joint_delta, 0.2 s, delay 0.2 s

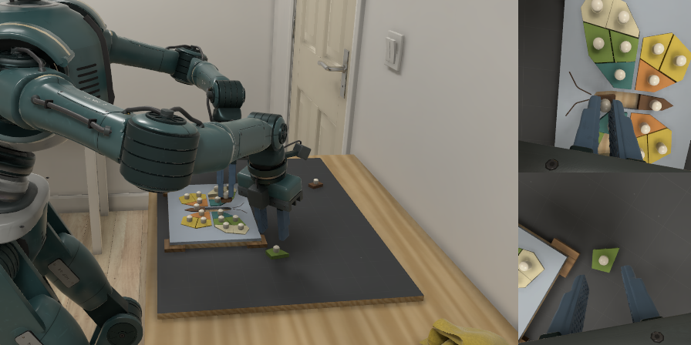R joints 84 50 -97 108 -100 68 14, 462 -175 76, 14 16 -98, 72 -69 -1, 36. L joints 73 27 -86 108 -103 79 -15, 391 20 69, -2 -20 -98, -100 8 0, 11. Torso joints 384. Base. Camera 281 -1110 571, 15 92 -37, 99 -14 4

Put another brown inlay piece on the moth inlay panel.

R498496499496498499501500 L477532507522484456486489 B500500500
